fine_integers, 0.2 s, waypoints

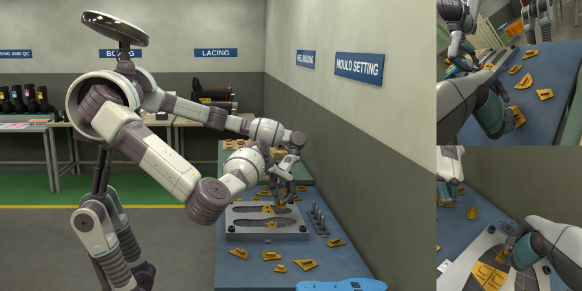R 683 48 908, -2 -2 -100, 100 8 -2, 6, tips 21 46 153, 33 72 155, 9 72 154. L 739 323 853, -1 -1 -100, 53 85 -1, 7, tips 24 -38 133, 27 -78 135, 9 -54 92. Base. Camera 439 -1426 1547, -2 97 -26, 100 1 -1
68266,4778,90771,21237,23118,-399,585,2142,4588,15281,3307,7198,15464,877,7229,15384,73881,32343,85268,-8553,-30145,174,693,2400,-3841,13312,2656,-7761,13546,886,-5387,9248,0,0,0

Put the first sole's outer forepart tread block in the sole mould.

67248,6793,89872,22401,21958,-525,0,2532,7345,14181,3074,5749,14928,779,5933,14783,74288,33189,84768,-8183,-30348,-91,696,2408,-3850,13312,2655,-7776,13554,888,-5395,9178,-9,5,-2
